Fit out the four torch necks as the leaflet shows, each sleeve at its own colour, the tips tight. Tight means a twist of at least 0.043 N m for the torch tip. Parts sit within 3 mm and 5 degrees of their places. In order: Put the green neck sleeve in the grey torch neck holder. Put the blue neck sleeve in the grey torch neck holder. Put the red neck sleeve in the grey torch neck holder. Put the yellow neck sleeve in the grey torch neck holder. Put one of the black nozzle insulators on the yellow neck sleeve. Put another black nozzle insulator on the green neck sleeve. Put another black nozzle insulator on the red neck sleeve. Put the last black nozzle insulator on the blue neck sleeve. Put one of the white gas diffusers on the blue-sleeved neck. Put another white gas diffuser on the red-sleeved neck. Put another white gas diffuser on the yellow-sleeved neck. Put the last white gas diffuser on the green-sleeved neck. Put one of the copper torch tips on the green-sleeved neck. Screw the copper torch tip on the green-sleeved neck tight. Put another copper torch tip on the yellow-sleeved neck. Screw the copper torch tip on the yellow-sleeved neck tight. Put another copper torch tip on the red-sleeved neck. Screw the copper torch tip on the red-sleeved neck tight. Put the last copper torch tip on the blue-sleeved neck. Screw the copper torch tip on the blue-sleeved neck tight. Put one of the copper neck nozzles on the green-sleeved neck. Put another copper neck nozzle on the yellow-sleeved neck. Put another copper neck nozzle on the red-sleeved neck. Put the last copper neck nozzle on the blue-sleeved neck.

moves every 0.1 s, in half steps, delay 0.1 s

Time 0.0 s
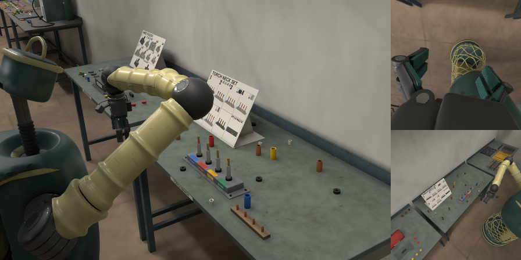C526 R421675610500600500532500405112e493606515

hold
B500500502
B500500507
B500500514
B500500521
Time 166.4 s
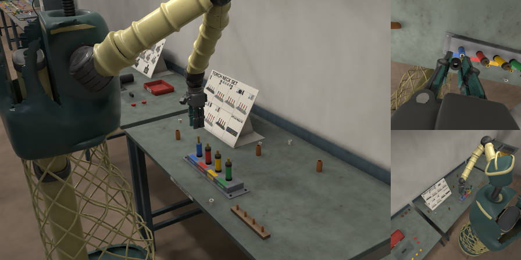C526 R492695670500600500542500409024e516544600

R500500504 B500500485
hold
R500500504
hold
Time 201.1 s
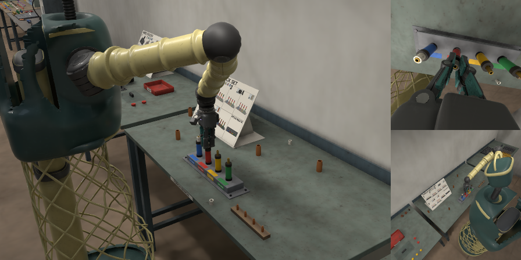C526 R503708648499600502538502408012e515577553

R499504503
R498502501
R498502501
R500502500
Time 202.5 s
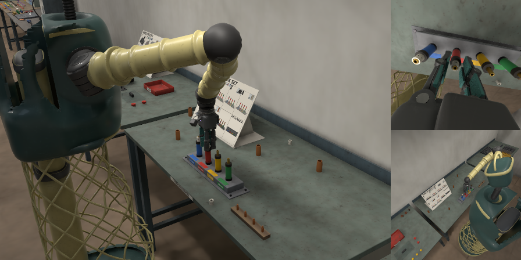C526 R503709648499600502538502408030e516578553

R500480500
R500470500
R501460502500500500504
R515456505e487478488
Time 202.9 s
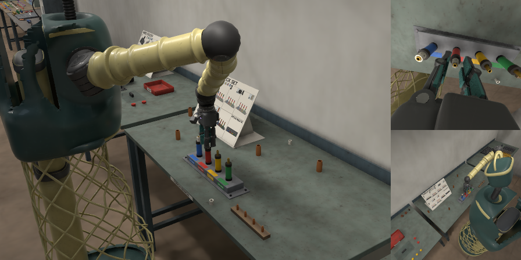C526 R503706648499600502538502408030e514576552

R533460507498500501496
R550478509
R565498514
R570506517e509510514
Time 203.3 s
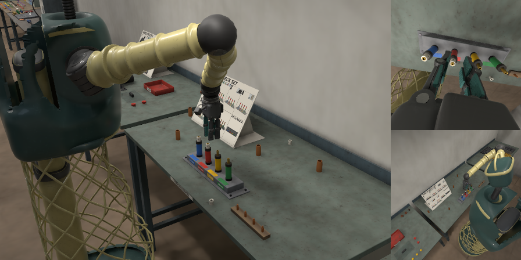C526 R509698650499600501538501408030e512571551

R569508515499500498500
R567508514
R568506515
R569508519499500498505
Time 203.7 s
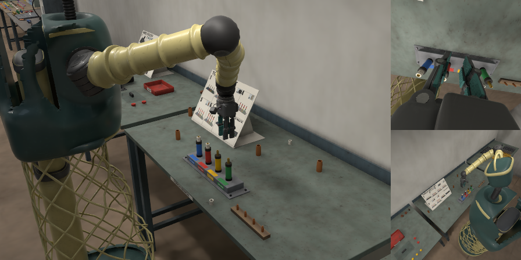C526 R525699653499600501538501408031e515573555

R567512520
R565514521
R566514522
R565516525
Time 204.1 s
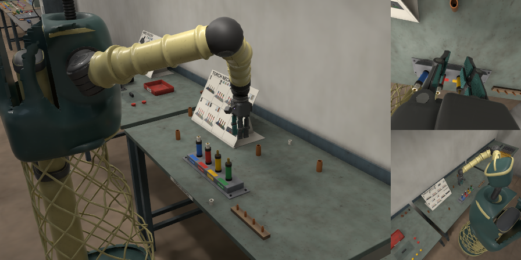C526 R540702657499600500538501408036e518576561

R564518529
R561520531
R561520531501500497503
R559522533501500497503
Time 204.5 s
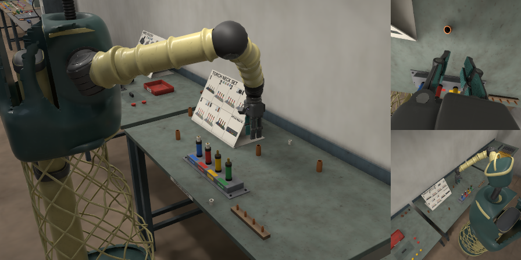C526 R554706664499600500538500408036e523581570

R556524535500500500496
R556526537
R554526537499500498497
R553528538
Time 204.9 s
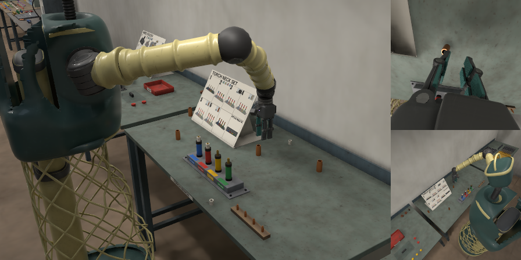C526 R568711671498600500538501408034e527587580

R552528536
R547526534
R540522532
R533518526
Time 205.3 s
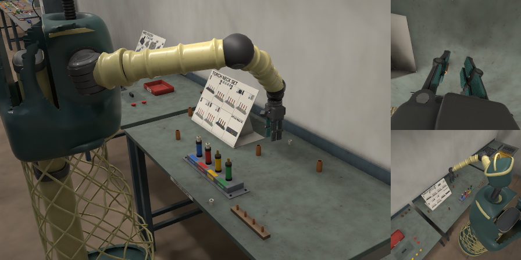C526 R579718679499600500538500408035e530595591

R527514522
R523510517
R518510515
R516508513
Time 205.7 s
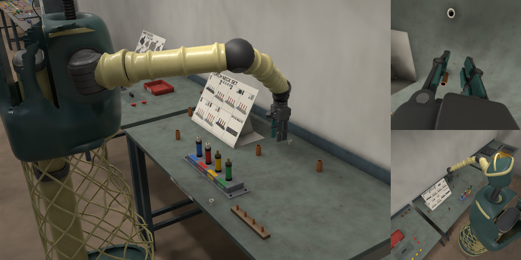C526 R586721684499600500538500408035e531601598

R514506510
R509504507
R507504506
R505502507
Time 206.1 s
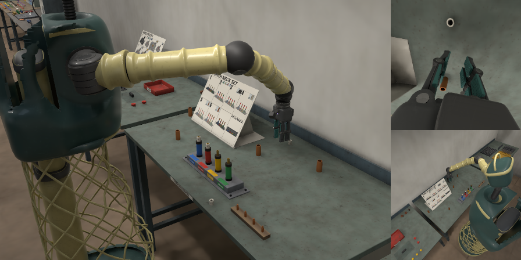C526 R589723687499600500538500408035e531603601

R504502505
hold
hold
R500498500
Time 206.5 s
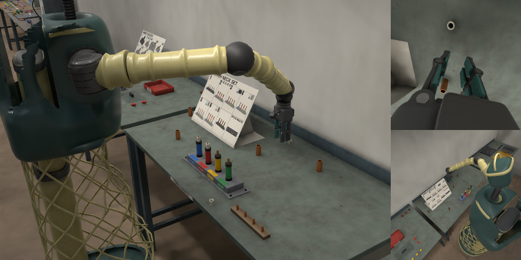C526 R590723687499600500538500408035e531604602

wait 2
R501500504
R505500507
R509502512
R512502515
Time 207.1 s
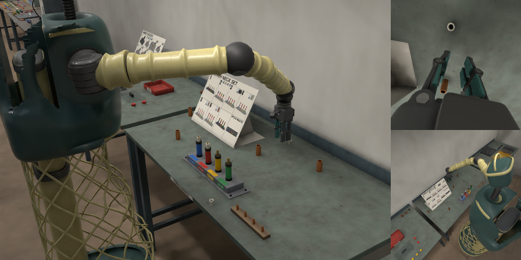C526 R590723688499600500538500408035e532605603

R513502519
R514502520
R516502520
R518502519
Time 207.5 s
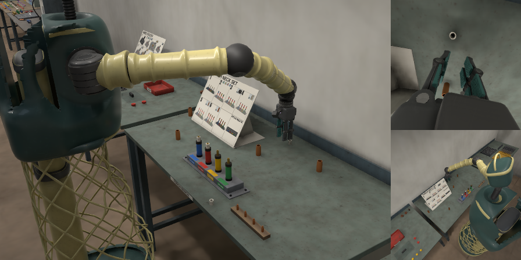C526 R593724692499600500538500408035e532607608

R518502521
R518504521
R518504519
R516504520
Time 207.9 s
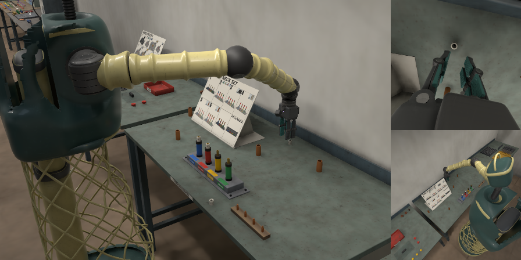C526 R598725696499600500538500408035e532611613

R516506520
R514508516
R509512514
R507512508
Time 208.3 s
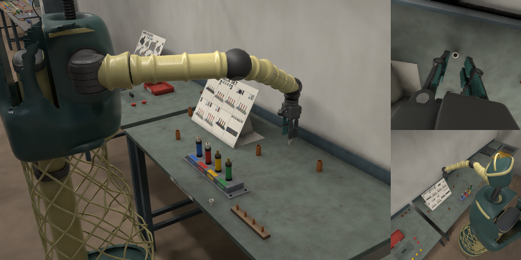C526 R601726700499600500538500408035e531615619

R503512503
R501512502
R501510502
R501506502
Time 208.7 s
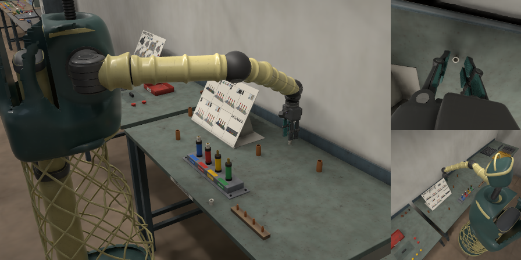C526 R602729701499600500538500408035e531618621

hold
hold
hold
hold
R500506500
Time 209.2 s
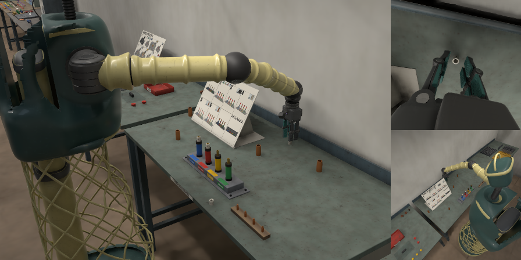C526 R602730702499600500538500408035e531618622

R500514500499500498503
R498520501499500498503
R498520501500500500492
R498518501
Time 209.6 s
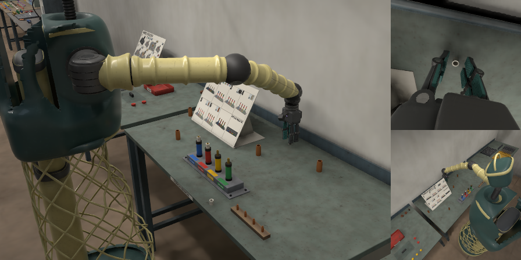C526 R602733702500600500538500408038e530620622

R500514500500500500490
R500510500
R500508500
hold
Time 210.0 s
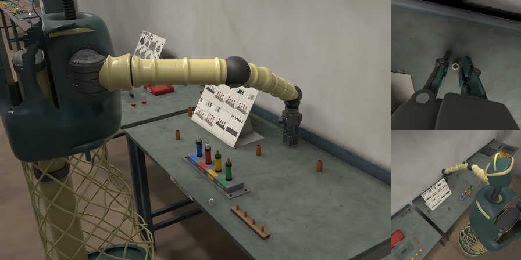C526 R602736702500600500538500408028e530623623

hold
hold
R497500499500500500493
hold
hold
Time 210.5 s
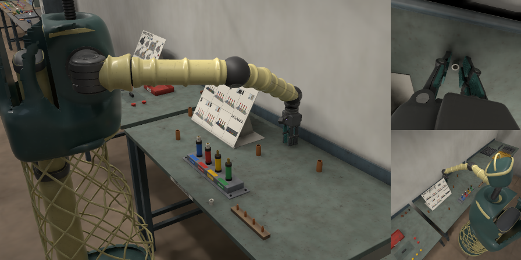C526 R602737701500600500538500408028e530623623

R498498501
R498498501500500500486
hold
hold
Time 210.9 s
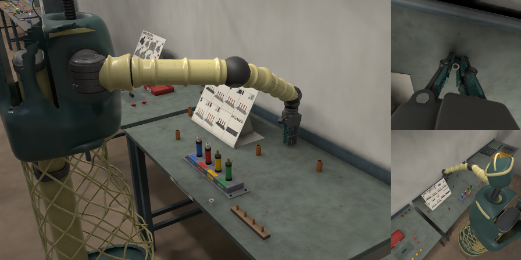C526 R602737701500600500538500408012e530623623

hold
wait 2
R500494500
R500486500
R500480500
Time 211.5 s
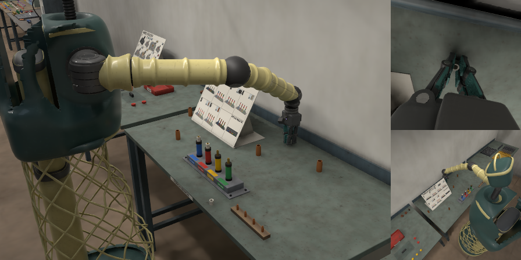C526 R602736701500600500538500408012e530623623

R500474500
R497468499e502472495
R495462498
R491456493
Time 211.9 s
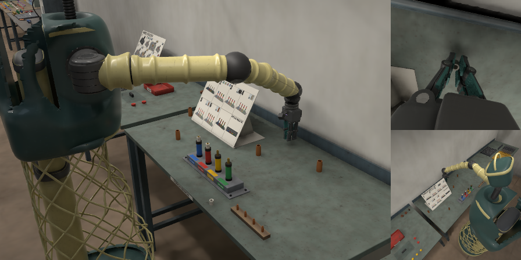C526 R602730701500600500538500408012e531618621

R484454485
R474454476
R462460467
R454464457
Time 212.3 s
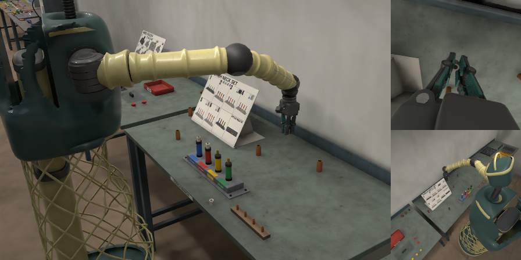C526 R597720697501600500538500408012e531609614

R448466451
R444468448
R446468447e489450436
R447468449
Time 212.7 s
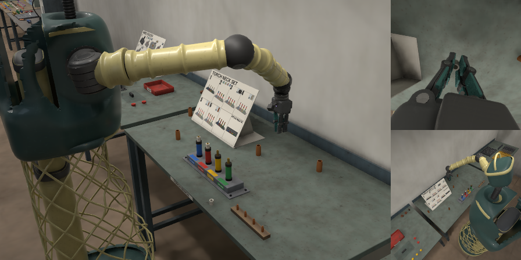C526 R586713686501600500538500408012e531597599

R446470452
R445470450
R445470450
R445470450
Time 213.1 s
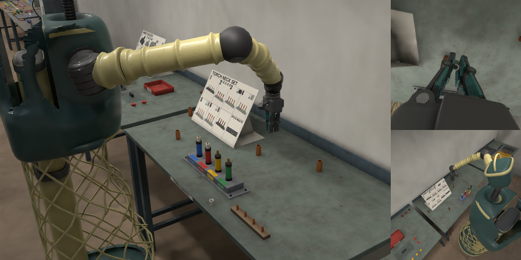C526 R574706675501600500538500408012e528588585

R445470450
R443470451
R441472451
R440476452
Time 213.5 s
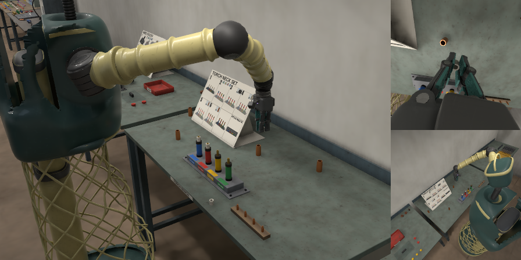C526 R562700664501600500538500408012e523580570

R440480452
R438484455
R436486455
R435490456
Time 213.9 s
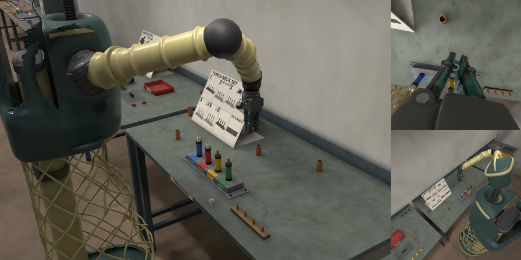C526 R548695653501600500538500408012e517576557

R432492459
R432494461
R432496461
R430498462
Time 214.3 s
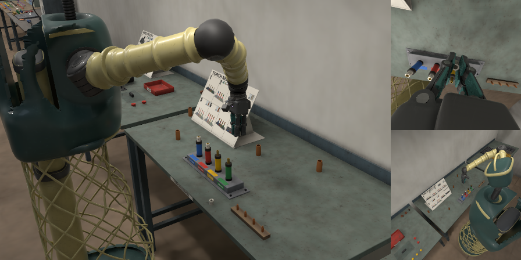C526 R534694644500600500538500408012e510573545

R430500462
R438500465
R447502471
R457506477
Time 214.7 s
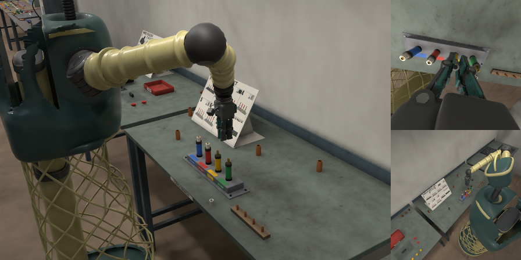C526 R519694635500600500538500408012e504574535

R467514480
R478520487
R487522494
R495520498
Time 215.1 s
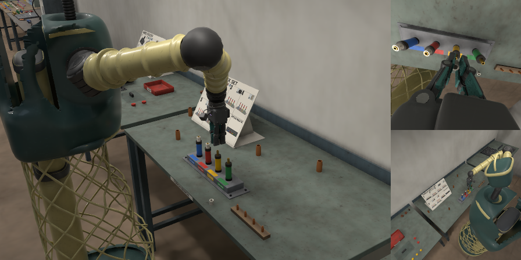C526 R513697631500600500538500408012e501576530

R498518501
R498514501
R498510501
R498508501
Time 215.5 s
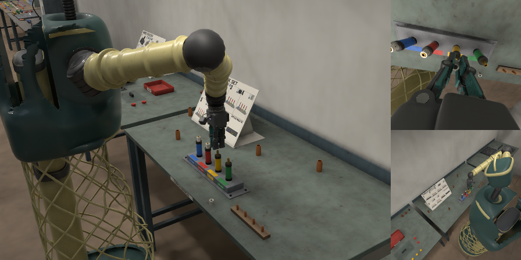C526 R512701631500600500538500408012e502577531

R501506502
R501502502
hold
hold
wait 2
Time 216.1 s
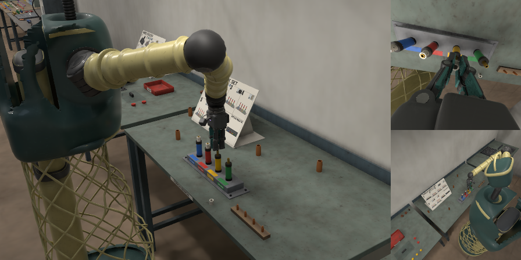C526 R512702631500600500538500408012e503578532

R500502500
hold
R498502501
R499502503
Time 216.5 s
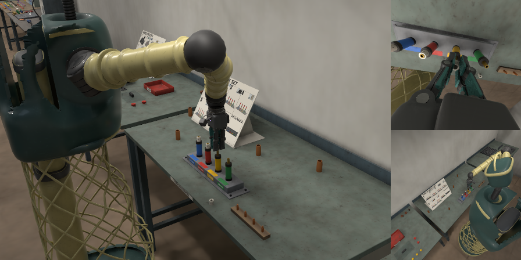C526 R513702631500600500538500408012e503578532

R499502503
R501502502
R500504500
hold
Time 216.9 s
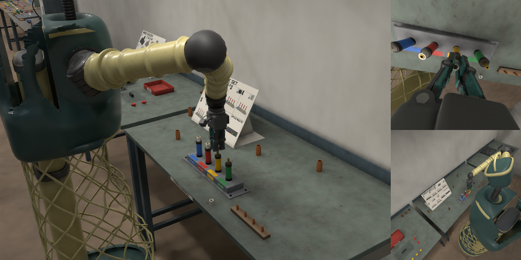C526 R513703631500600500538500408012e503578532

R498504501
R498504501
R498506501
R498510501
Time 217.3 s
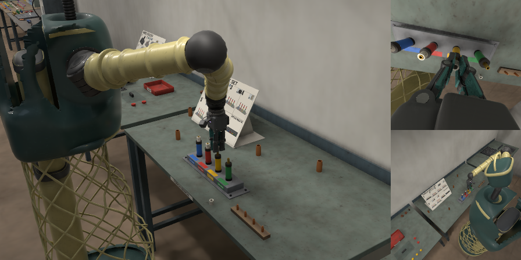C526 R512704631500600500538500408012e504578532

R498512501
R498512501
R498510501
R498510501
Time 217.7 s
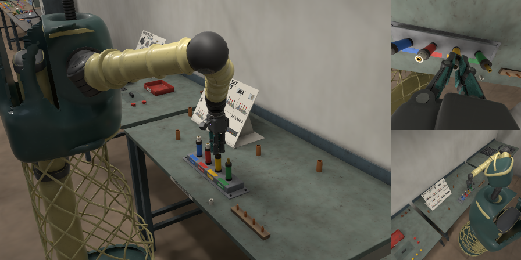C526 R512707631500600500538500408012e505579533

R498508501
R500506500
hold
R499502503
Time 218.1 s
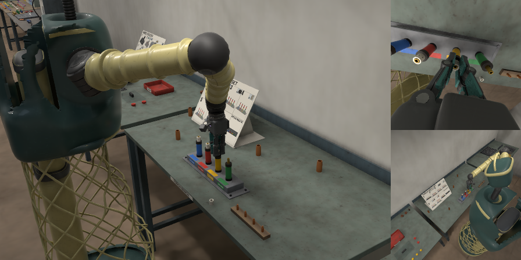C526 R512708631500600500538500408012e506580534

R499502503
R500502500
R500502500
R500502500
